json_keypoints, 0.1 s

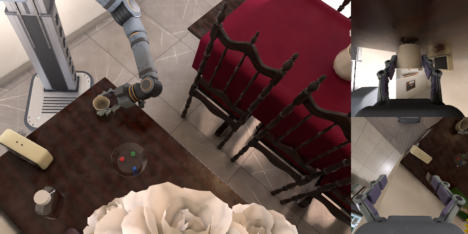R 608 21 407, 0 0 -100, 0 100 0, 106. L 430 356 45, 1 -81 -59, 100 1 1, 61. Camera 965 471 1051, -43 15 -89, 6 99 14
{"right": {"points": [607.8, 21.2, 527.5, 607.6, -42.0, 407.6, 607.6, 83.9, 407.3]}, "left": {"points": [428.3, 453.8, 115.3, 470.4, 356.9, 45.4, 389.3, 356.1, 44.8]}}

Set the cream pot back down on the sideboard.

{"right": {"points": [608.0, 21.0, 527.8, 607.7, -42.3, 407.9, 607.7, 83.7, 407.6]}, "left": {"points": [428.6, 450.3, 106.0, 464.6, 353.4, 35.4, 393.3, 353.0, 35.6]}}
